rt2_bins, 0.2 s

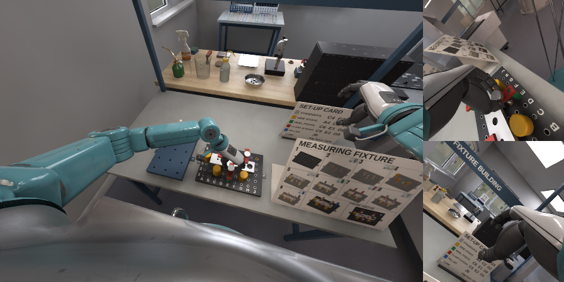R 501 -269 384, 56 0 -83, 83 0 56, 65, tips 15 6 125, 24 87 125, 7 87 126. L 380 5 101, 0 1 -100, 5 100 1, 22, tips 15 -28 124, 24 -64 125, 6 -66 125. Base. Head 14 53. Camera 96 18 659, 58 15 -80, 25 -97 0

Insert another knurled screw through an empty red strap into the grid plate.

0 128 128 128 128 128 128 80 128 128 128 128 128 128 128 128 128 128 128 128 128 129 53 235 128 128 128 128 128 128 128 128 128 128 128 128 128 128
